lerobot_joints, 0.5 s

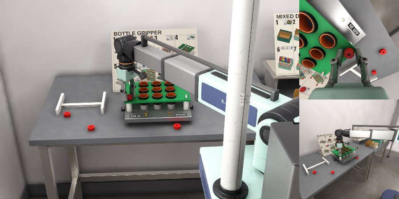R joints -35 90 159 159 0 -90 167, 691 440 114, 0 0 -100, -73 68 0, 36. Torso joints 698. Camera -847 385 923, 88 -2 -48, -4 -100 -3
{"j1.pos": -34.5, "j2.pos": 89.6, "j3.pos": 158.7, "j4.pos": 158.7, "j5.pos": -0.2, "j6.pos": -89.5, "j7.pos": 167.5, "grip.pos": 38, "t1.pos": 697.7}

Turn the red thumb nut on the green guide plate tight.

{"j1.pos": -34.5, "j2.pos": 89.6, "j3.pos": 158.8, "j4.pos": 158.8, "j5.pos": 0.0, "j6.pos": -89.6, "j7.pos": 138.3, "grip.pos": 38, "t1.pos": 697.7}
